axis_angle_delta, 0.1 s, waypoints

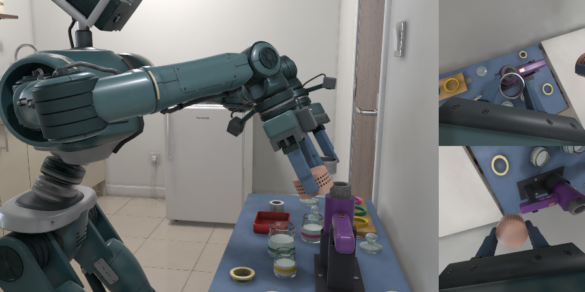R 555 -286 228, 45 -5 -89, 8 100 -1, 56. L 582 -101 218, 48 -29 -82, -53 -85 -1, 46. Base. Camera 544 -1045 435, -18 96 -20, 98 18 0

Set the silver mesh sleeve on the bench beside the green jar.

right position: 0.0 0.1 0.0; rotation: -0.19 0.90 0.40 0.6; gripper: 4.7
left position: -6.6 2.5 -2.0; rotation: -0.02 0.54 0.84 0.7; gripper: 4.4
base: 0.1 -0.1 0.0
